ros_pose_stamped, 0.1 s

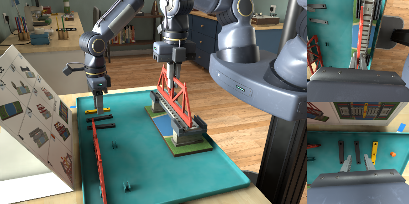R 611 -118 50, 0 0 -100, 10 -99 0, 38. L 402 41 177, 0 0 -100, -100 0 0, 5. Base. Camera 666 700 444, -27 -87 -42, -96 29 1
right_pose: {position: {x: 0.6115, y: -0.1175, z: 0.0495}, orientation: {x: 0.999, y: 0.051, z: 0.000, w: 0.001}}
right_gripper: {position: 0.0380}
left_pose: {position: {x: 0.4017, y: 0.0405, z: 0.1773}, orientation: {x: 0.706, y: -0.708, z: 0.002, w: 0.000}}
left_gripper: {position: 0.0054}
base: {forward: 0.0000, left: 0.0000, turn_left: 0.000}

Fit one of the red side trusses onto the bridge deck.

right_pose: {position: {x: 0.6114, y: -0.1174, z: 0.0497}, orientation: {x: 0.999, y: 0.051, z: 0.001, w: 0.001}}
left_pose: {position: {x: 0.3620, y: 0.0159, z: 0.1781}, orientation: {x: 0.706, y: -0.708, z: 0.002, w: 0.001}}
left_gripper: {position: 0.0000}
base: {forward: -0.0001, left: 0.0000, turn_left: 0.000}
